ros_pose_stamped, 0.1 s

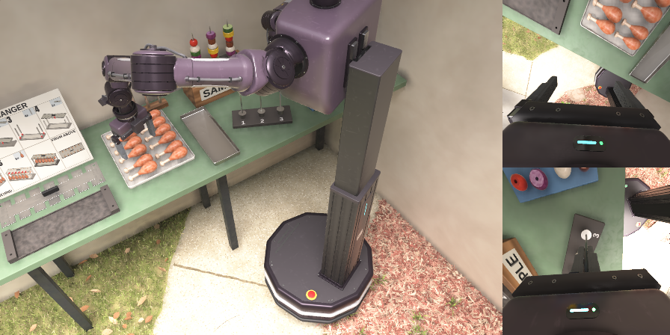R 328 -175 155, 0 0 -100, -89 46 0, 5. L 451 431 292, 0 0 -100, 0 -100 0, 110. Base. Camera -452 927 1245, 43 -49 -76, -80 -60 -7
right_pose: {position: {x: 0.3282, y: -0.1754, z: 0.1551}, orientation: {x: 0.521, y: -0.854, z: 0.001, w: 0.002}}
right_gripper: {position: 0.0051}
left_pose: {position: {x: 0.4514, y: 0.4312, z: 0.2916}, orientation: {x: 1.000, y: 0.000, z: -0.001, w: 0.001}}
left_gripper: {position: 0.1100}
base: {forward: 0.0000, left: 0.0000, turn_left: 0.000}

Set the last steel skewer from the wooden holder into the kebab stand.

right_pose: {position: {x: 0.3290, y: -0.1757, z: 0.1559}, orientation: {x: 0.303, y: -0.953, z: 0.001, w: -0.002}}
right_gripper: {position: 0.0001}
left_pose: {position: {x: 0.4517, y: 0.4309, z: 0.2916}, orientation: {x: 1.000, y: 0.000, z: -0.001, w: 0.001}}
base: {forward: 0.0001, left: -0.0001, turn_left: 0.000}
